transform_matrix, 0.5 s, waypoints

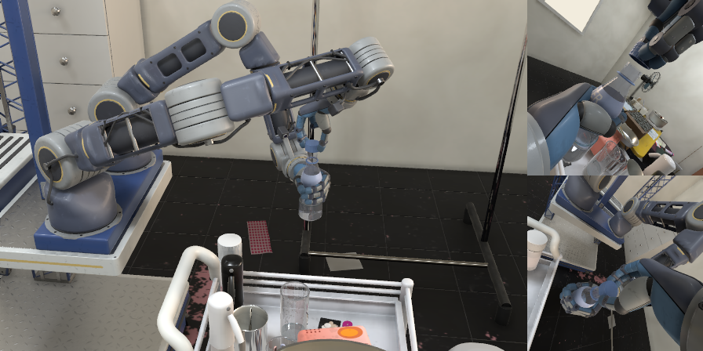R 685 -70 387, 0 0 -100, -84 54 0, 23, tips 13 20 104, 20 56 105, 5 56 105, -8 36 47. L 677 -109 295, -26 -97 -1, -96 26 -3, 0, tips 15 -33 99, 17 -43 100, 4 -35 101, -9 -42 99. Camera 714 -1183 913, -10 87 -48, 99 12 0
right matrix: -0.543 -0.840 -0.001 0.685 -0.840 0.543 -0.001 -0.070 0.001 0.000 -1.000 0.387; gripper: 0.023; thumb: 0.013 0.020 0.104; index: 0.020 0.056 0.105; middle: 0.005 0.056 0.105; ring: -0.008 0.036 0.047
left matrix: -0.033 -0.965 -0.260 0.677 0.003 0.260 -0.965 -0.109 0.999 -0.033 -0.006 0.295; gripper: 0.000; thumb: 0.015 -0.033 0.099; index: 0.017 -0.043 0.100; middle: 0.004 -0.035 0.101; ring: -0.009 -0.042 0.099

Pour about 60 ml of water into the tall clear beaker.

right matrix: -0.543 -0.840 0.000 0.685 -0.840 0.543 -0.001 -0.070 0.001 0.000 -1.000 0.387; gripper: 0.008; thumb: 0.015 0.040 0.098; index: 0.018 0.045 0.101; middle: 0.005 0.047 0.101; ring: -0.008 0.037 0.047
left matrix: -0.033 -0.965 -0.260 0.677 0.001 0.260 -0.966 -0.109 0.999 -0.033 -0.007 0.295; thumb: 0.021 -0.071 0.073; index: 0.017 -0.027 0.092; middle: 0.005 -0.025 0.096; ring: -0.009 -0.041 0.099
